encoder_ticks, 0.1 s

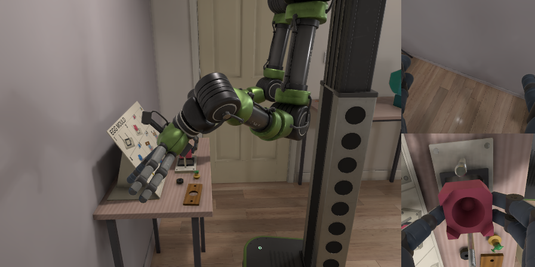R joints -28 3 92 -14 -59 -157, 502 -23 879, -3 -1 -100, -99 -14 3, 47, tips 0 -32 145, 12 32 146, -12 32 146. L joints 56 5 114 42 -92 50, 456 610 1085, 56 56 -61, 48 -82 -30, 126, tips 0 75 145, 12 -74 147, -12 -74 147. Torso joints 743. Camera 243 1057 1362, 16 -92 -35, -99 -16 -4
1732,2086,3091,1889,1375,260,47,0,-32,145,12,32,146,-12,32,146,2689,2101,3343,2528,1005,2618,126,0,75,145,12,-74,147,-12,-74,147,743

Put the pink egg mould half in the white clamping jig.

1733,2082,3059,1883,1416,270,33,0,-17,141,12,20,144,-12,20,144,2689,2101,3343,2529,1005,2618,126,0,75,145,12,-74,147,-12,-74,147,743
